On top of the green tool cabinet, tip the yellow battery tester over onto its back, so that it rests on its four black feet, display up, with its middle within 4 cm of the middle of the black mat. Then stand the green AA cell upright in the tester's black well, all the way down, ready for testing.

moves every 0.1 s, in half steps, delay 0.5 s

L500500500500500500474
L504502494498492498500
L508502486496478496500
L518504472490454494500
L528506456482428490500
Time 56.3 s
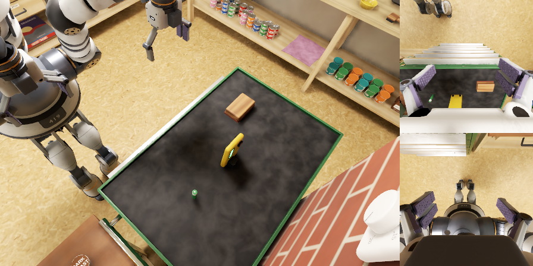C560 R410630339500600500434500425120e354600314 L482630395500600500566500575120e422602390

L536510444476412488500
L540510440472404488500e498522466
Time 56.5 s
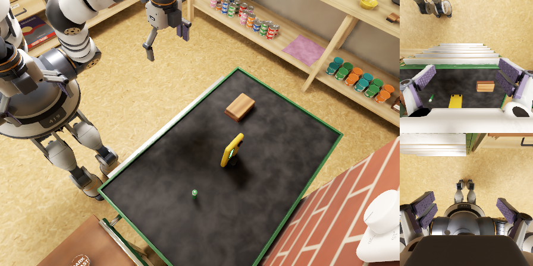C560 R410630339500600500434500425120e354600314 L482630395500600500566500575120e422602390

L540510438468402492500e500522466
L542510438462402494500e496522468
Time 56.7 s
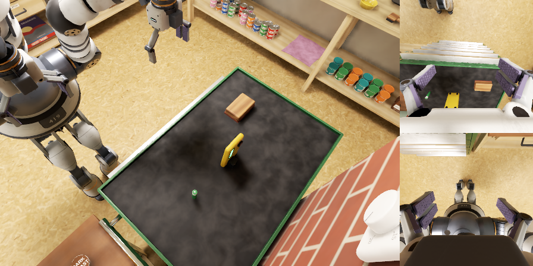C560 R410630339500600500434500425120e354600314 L484630392503600497553501585107e422603388

L540510438458404498500e494520472
L540510438456404500500e494522472
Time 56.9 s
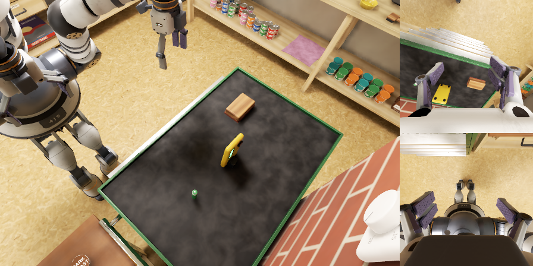C560 R410630339500600500434500425120e354600314 L487631387509599491525506597094e422604386

L540508438454406504500
L540508438450408508500e484504490
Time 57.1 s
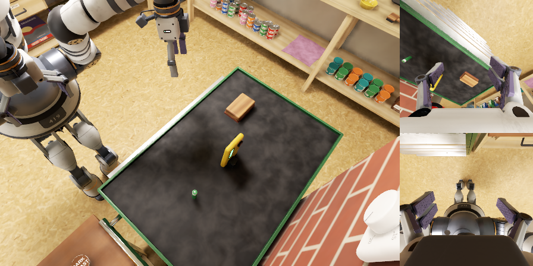C560 R410630339500600500434500425120e354600314 L492632381516598485491516598094e423607382

L540506440444412510500e478488504
L540506440442414512500e478484510
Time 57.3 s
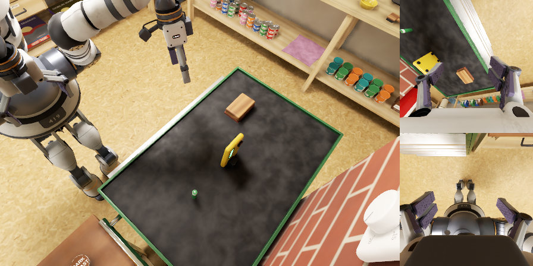C560 R410630339500600500434500425120e354600314 L496633375523595478459530586094e423609380

L540508438440416516500e482490506
L540508438438418518500e488494502
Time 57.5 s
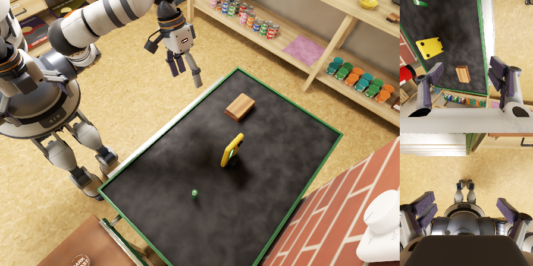C560 R410630338500600500434500425120e354600314 L500634368530591473433540563094e422611377

L538508440436424520500e490498498
L536508440432428522500e494502496
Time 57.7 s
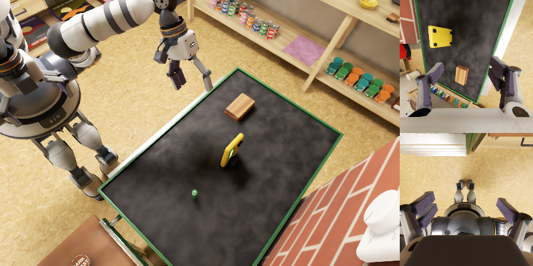C560 R410629339500600500434500425120e354600314 L504635362536587466417546530094e421610377

L534508446438438522500e500506494
L530510456452454518500e504510490
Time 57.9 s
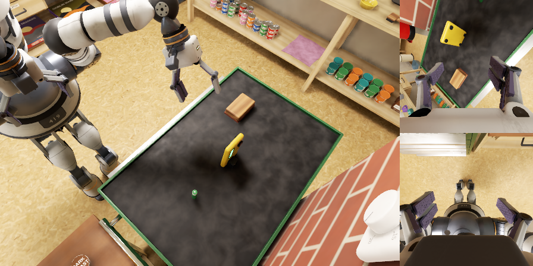C560 R410630339500600500434500425120e354600314 L508636356543582461410544494094e419609378

L526512466468470512500
L520514476484486504500
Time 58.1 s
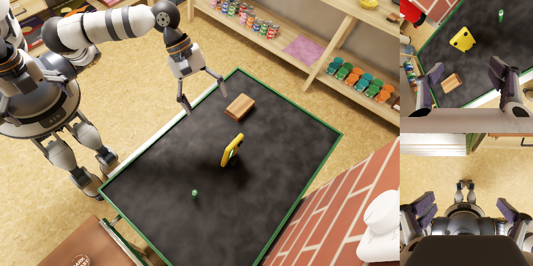C560 R410630339500600500434500425120e354600314 L512637351547577457412536469094e419609378

L512514486494496500500
hold
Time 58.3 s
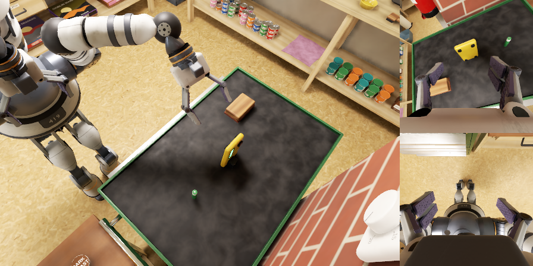C560 R410630339500600500434500425120e354600314 L516638344553569451424514437094e419609377

hold
L500498500
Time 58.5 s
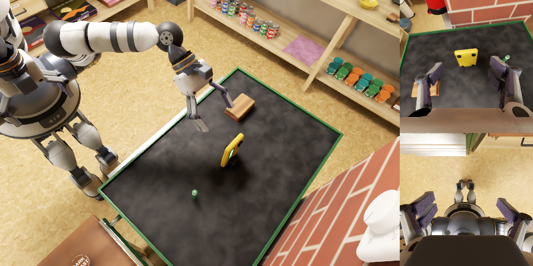C560 R410629339500600500434500425120e353600314 L519639341556566450432502427094e420611376

hold
L502502498
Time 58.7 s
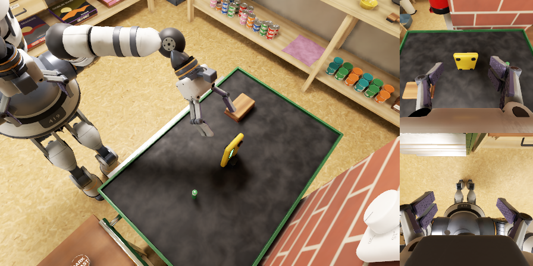C560 R410630339500600500434500425120e354600314 L521641339557565449433500426094e421611376

L508508494500498500500
L516516486
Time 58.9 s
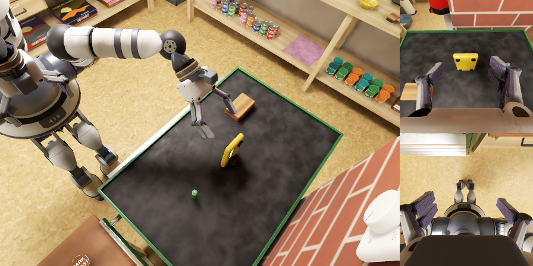C560 R410630339500600500434500425120e354600314 L520641339557565449433500426094e421611376

L528528478
L534538472
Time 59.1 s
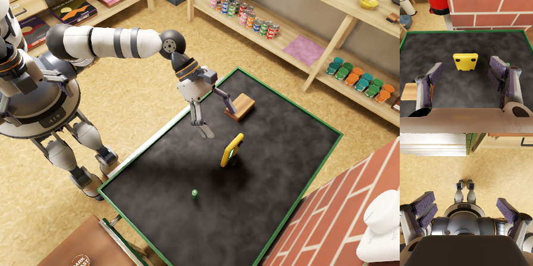C560 R410630339500600500434500425120e354600314 L521641339557564449433500426094e421611376

L536538472498498498500
L530532474
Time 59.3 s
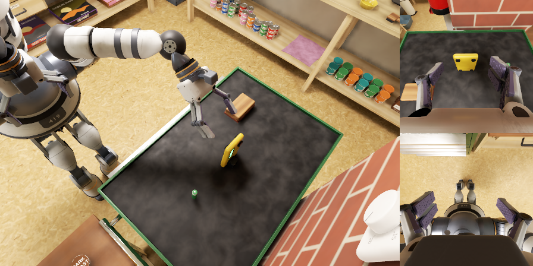C560 R410630339500600500434500425120e354600314 L521641338557565449433500426094e422612375

L524526478
L518520484
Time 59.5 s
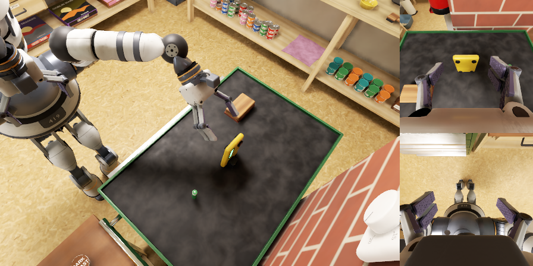C560 R410630339500600500434500425120e354600314 L523643337557565449434500425094e423613375

L510510492
hold
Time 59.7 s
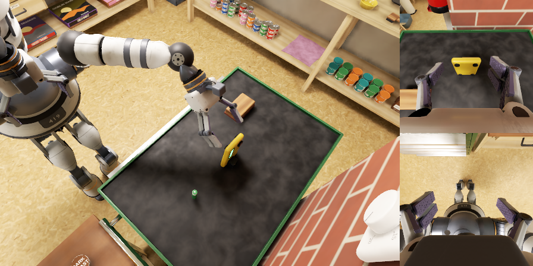C560 R410630339500600500434500425120e353600314 L527647334557565450434500425094e426615375

hold
L500500500500500500478
